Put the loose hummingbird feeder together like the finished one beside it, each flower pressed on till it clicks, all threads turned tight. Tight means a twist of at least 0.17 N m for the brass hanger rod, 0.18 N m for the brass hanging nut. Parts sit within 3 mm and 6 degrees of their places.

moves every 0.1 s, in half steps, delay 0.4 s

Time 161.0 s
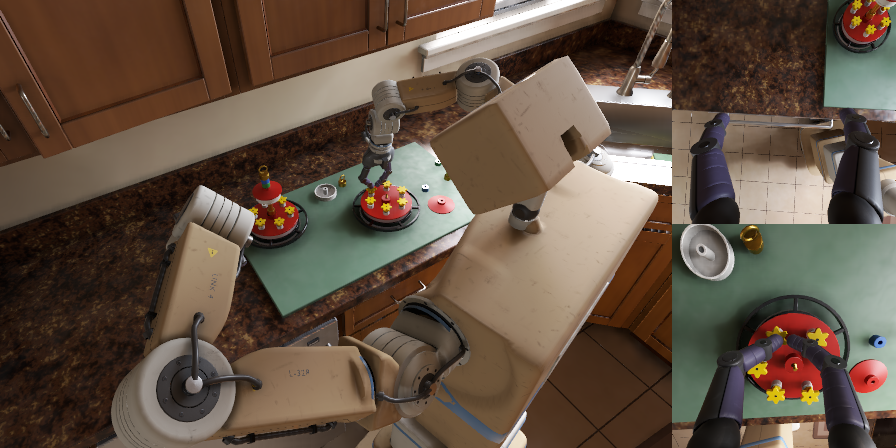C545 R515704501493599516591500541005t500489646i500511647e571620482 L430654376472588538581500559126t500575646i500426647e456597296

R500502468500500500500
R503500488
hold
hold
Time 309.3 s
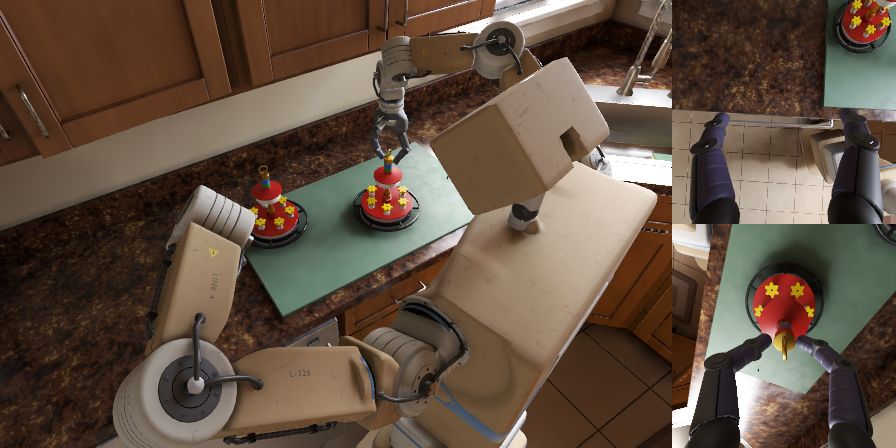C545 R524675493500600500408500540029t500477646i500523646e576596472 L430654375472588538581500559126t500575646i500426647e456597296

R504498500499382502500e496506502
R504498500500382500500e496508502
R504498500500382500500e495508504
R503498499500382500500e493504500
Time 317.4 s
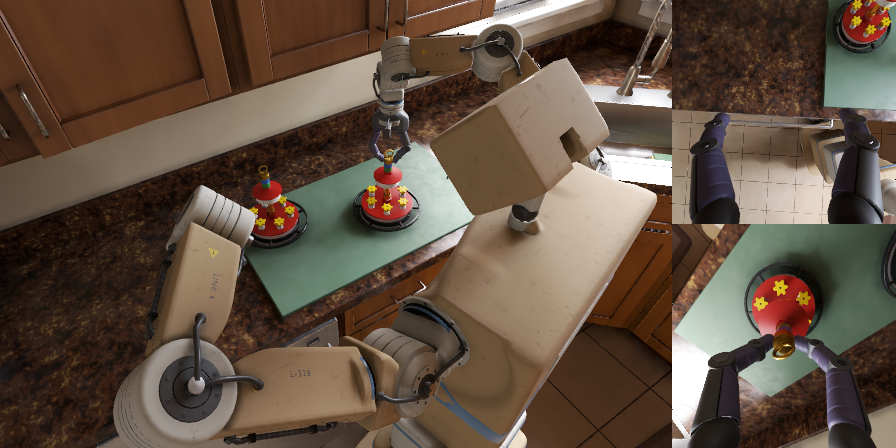C545 R524676493500600500403500524017t500483645i500516645e575599474 L430654376472588538581500559126t500575646i500426647e456598296

R505500499500516500500
hold
hold
Rt500520491i500471486
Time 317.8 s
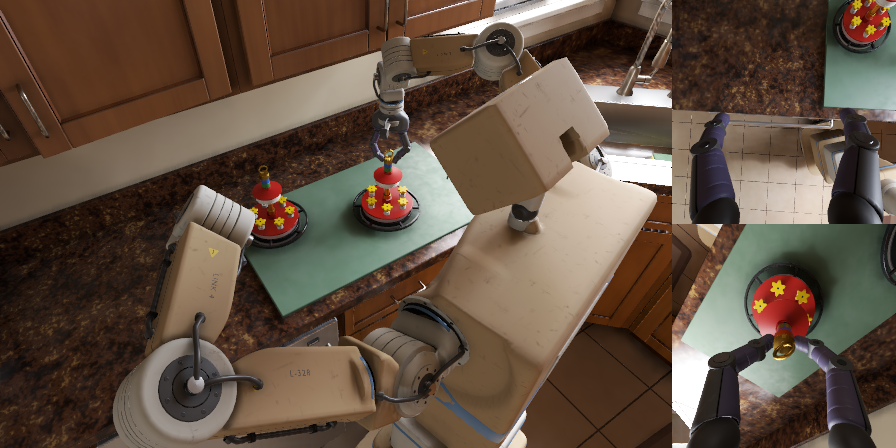C545 R524676493500600500406500535017t500483645i500516645e576598474 L430654376472588538581500559126t500575646i500426647e456597296

R504498500t500507498i500489497
Rt500499500i500501500
Rt500497500i500503500
Rt500495500i500504500
Rt500493500i500506500
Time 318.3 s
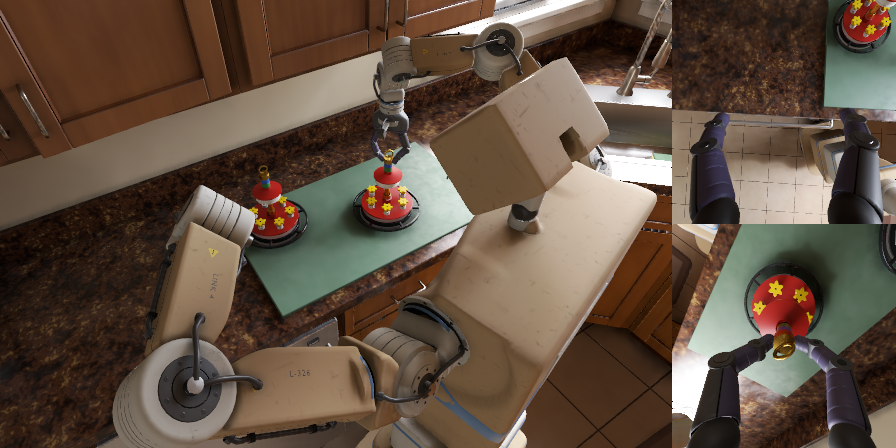C545 R524676493500600500409500541017t500483645i500517645e576599475 L430654376472588538581500559126t500575646i500426647e456597296

Rt500495501i500506501
hold
R504486498t500494500i500507500
R504460498t500495500e494474474
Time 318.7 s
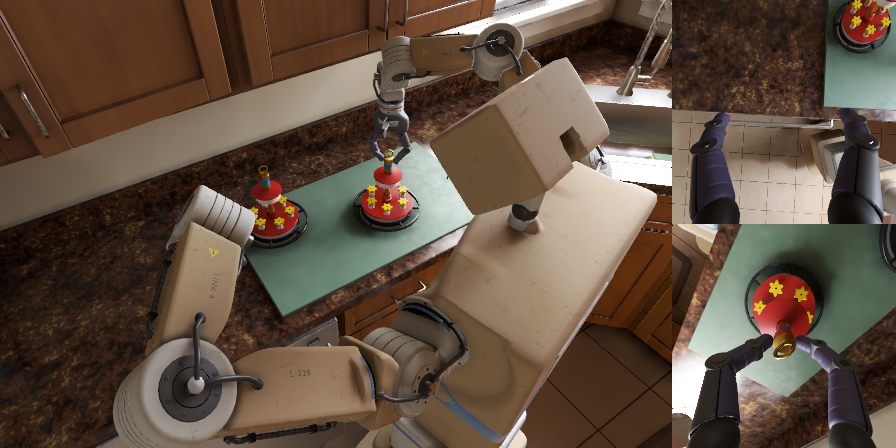C545 R524676493500600500409500541028t500477645i500521646e576599474 L430654376472588538581500559126t500575646i500426647e456597296

R508430493e495456460
R520406482i500502500e509442452
R539412465e533442463
R564446442e568452486
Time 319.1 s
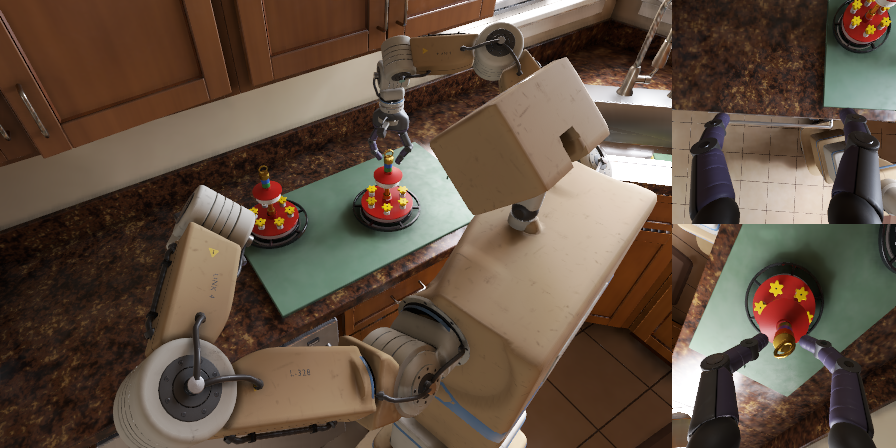C545 R524673493500600500409500541041t500471646i500528646e576596473 L430654376472588538581500559126t500575646i500426647e456598296

R573482434t500499500e583466504
R567498440e573480510
R546500457
R522500478
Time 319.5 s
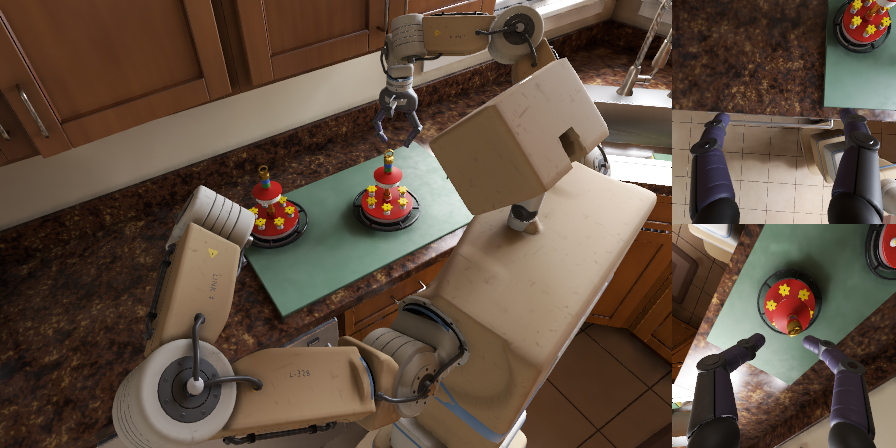C545 R528658488499600500409499541044t500470646i500530646e580587466 L430654375472588538581500559126t500575646i500426647e456597296

hold
hold
hold
hold
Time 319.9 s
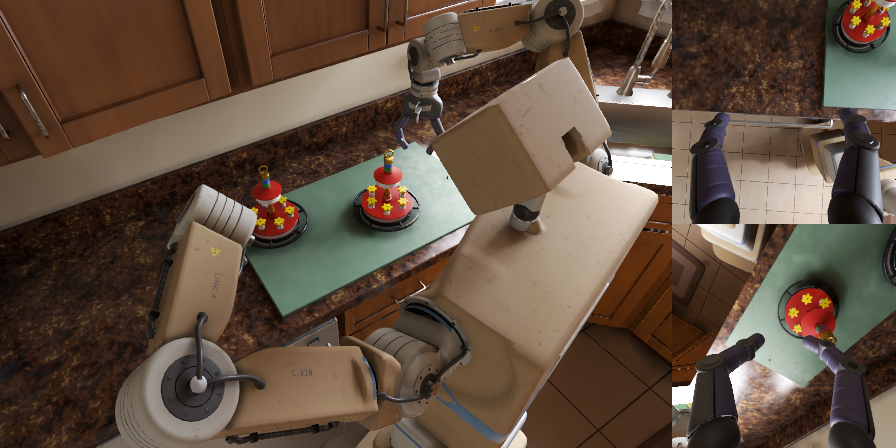C545 R540658477499600500409499541045t500469646i500530646e596582468 L430654376472588538581500559126t500575646i500426647e456597296

hold
hold
hold
hold
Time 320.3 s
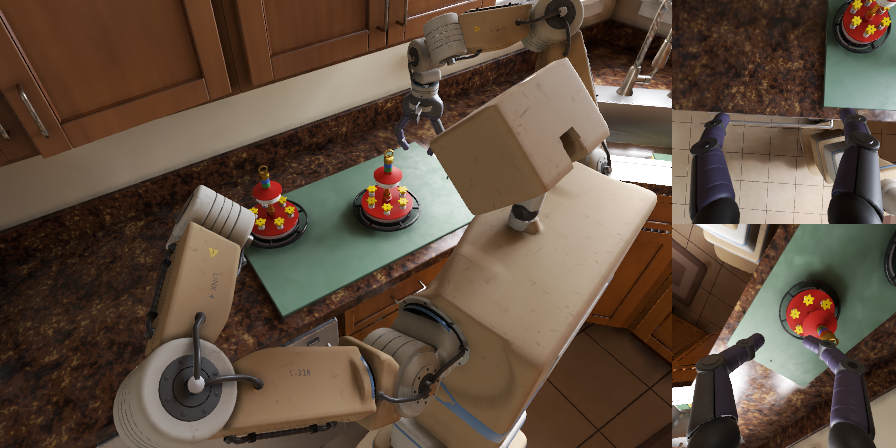C545 R540658477500600500409500541045t500469646i500530646e596582468 L430654376472588538581500559126t500575646i500426647e456597296

hold
hold
hold
hold
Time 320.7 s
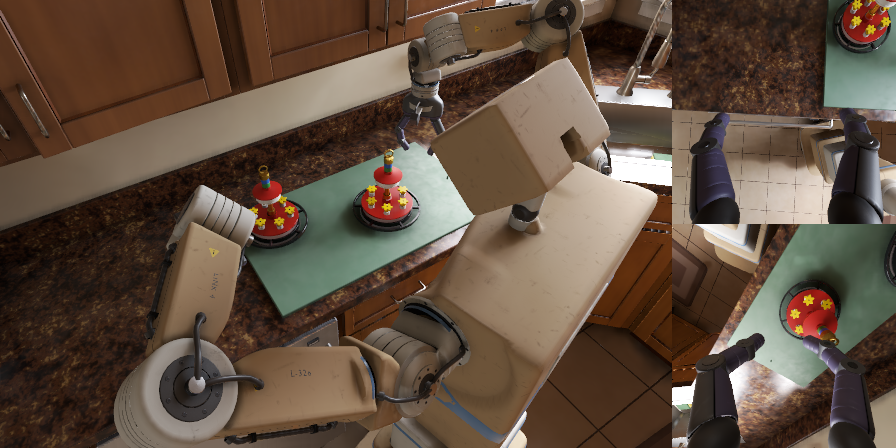C545 R540658477500600500409500541045t500469646i500530646e596582468 L430654376472588538581500559126t500575646i500426647e456597296

hold
hold
hold
hold
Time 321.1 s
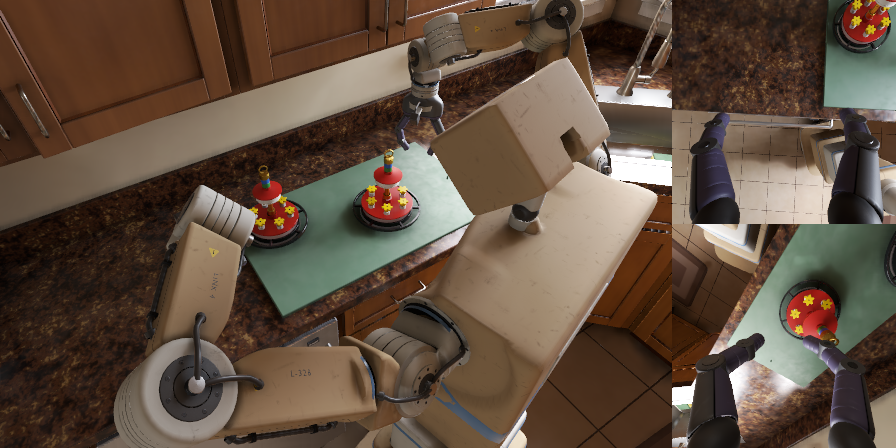C545 R540658477500600500409500541045t500469646i500530646e596582468 L430654376472588538581500559126t500575646i500426647e456597296

done
